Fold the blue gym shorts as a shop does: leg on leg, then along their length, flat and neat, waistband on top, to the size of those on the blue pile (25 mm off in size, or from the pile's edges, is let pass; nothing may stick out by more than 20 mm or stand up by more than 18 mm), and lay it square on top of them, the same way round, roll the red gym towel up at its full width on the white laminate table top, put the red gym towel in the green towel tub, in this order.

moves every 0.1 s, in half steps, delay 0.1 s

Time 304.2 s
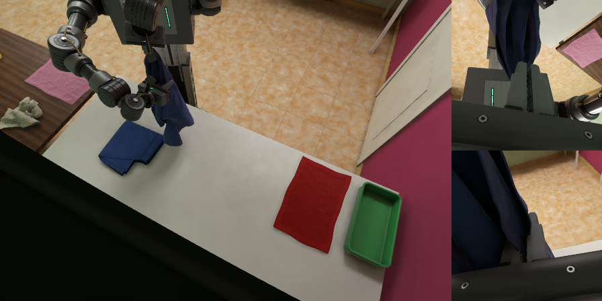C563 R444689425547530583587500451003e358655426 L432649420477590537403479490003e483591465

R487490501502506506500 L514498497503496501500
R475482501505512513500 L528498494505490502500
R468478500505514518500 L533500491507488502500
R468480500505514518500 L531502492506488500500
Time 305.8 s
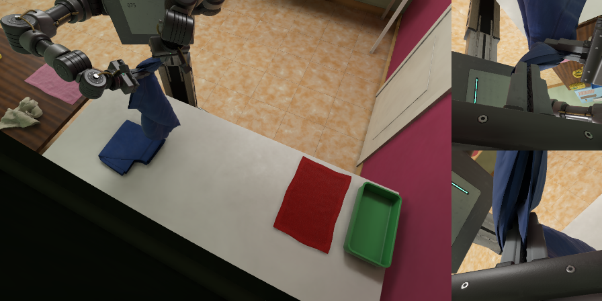C563 R423676425559544567554540426003e329640431 L445652415461583540412480457003e499597460

R474486499505516518500 L498514494504486500500
R474486499505514518500 L499514496505486502500
R475486501505514518500 L499514498507488502500
R477488500505514518500 L499516498506488500500
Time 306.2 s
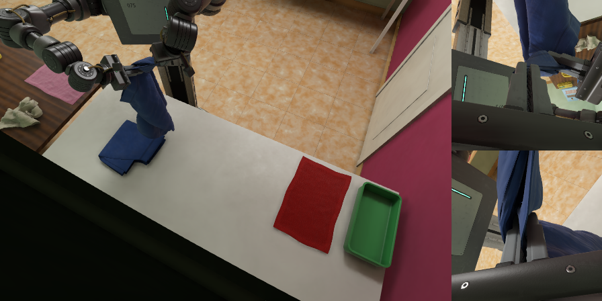C563 R418673425560550563540549422003e324636434 L444655414456581540417481448003e503600458

R477488500505516518500 L497518497506488500500
R476490499507516517500 L497520497504488500500
R476490499506514515500 L497518499504486500500
R478494500504514516500 L498516501506488500500
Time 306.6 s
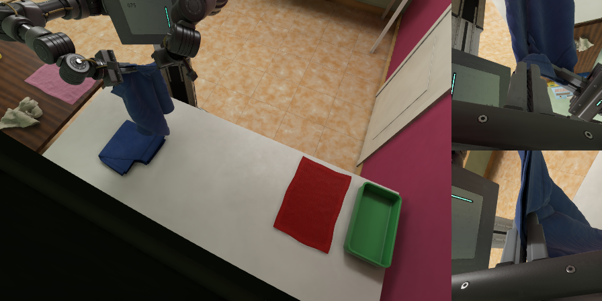C563 R414671425560554559527555421003e321633436 L443659413453579539421482441003e506603456

R487496501 L502510499504492500500
R494496500 L504504500
hold
L503500501
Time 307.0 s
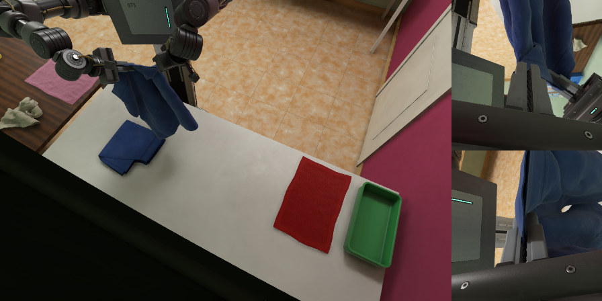C563 R412671425559557556520557420003e319630438 L443661413450578538425482436003e510606455

hold
hold
hold
hold
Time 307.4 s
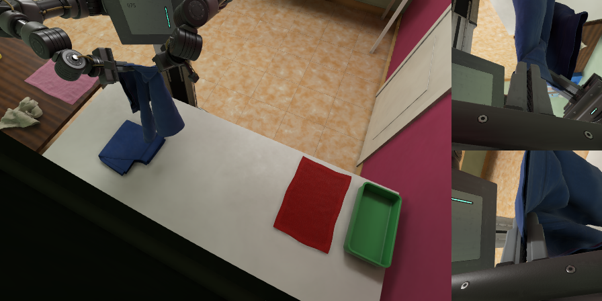C563 R412671425560557556520557420003e319630438 L443661413450578538425482436003e509606455

hold
hold
hold
hold
